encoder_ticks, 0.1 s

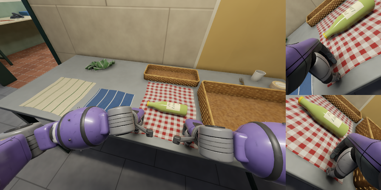R joints 104 46 -103 131 28 -82 95, 436 -102 19, 0 -1 -100, 100 0 0, 26, tips 15 26 124, 21 67 125, 4 67 125, -13 68 122. L joints 65 42 -60 132 19 -93 68, 436 106 19, 0 0 -100, -100 0 0, 26, tips 15 -26 124, 21 -67 125, 4 -68 125, -12 -68 122. Torso joints 386. Base. Head 14 43. Camera 180 21 471, 71 18 -68, 25 -97 0
3235,2568,871,3544,2367,1119,3135,26,15,26,124,21,67,125,4,67,125,-13,68,122,2787,2531,1371,3547,2260,995,2818,26,15,-26,124,21,-67,125,4,-68,125,-12,-68,122,386,0,0,2048,2212,2538

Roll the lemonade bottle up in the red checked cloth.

3227,2567,869,3538,2357,1124,3136,26,15,26,124,21,68,125,4,67,126,-13,68,122,2781,2531,1367,3541,2252,1003,2819,26,15,-26,124,21,-67,126,4,-67,125,-12,-68,122,386,0,0,2048,2211,2538
